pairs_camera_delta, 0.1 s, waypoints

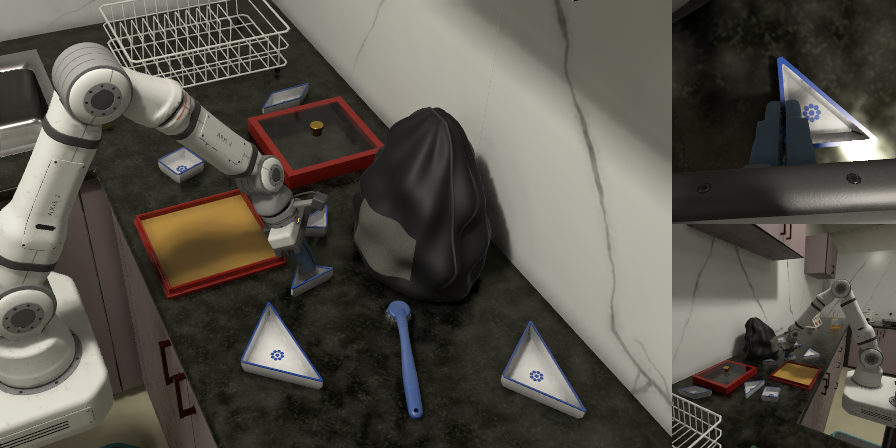R -52 77 1632, 38 74 56, -14 64 -75, 3. Base. Camera 1166, 3 -75 -66

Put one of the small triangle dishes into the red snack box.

position x=-9 y=-30 z=-27 rotation rx=-0.1 ry=+0.5 rz=+0.3 grip=-3 | base forward=+0 left=+0 turn_left=+0.1
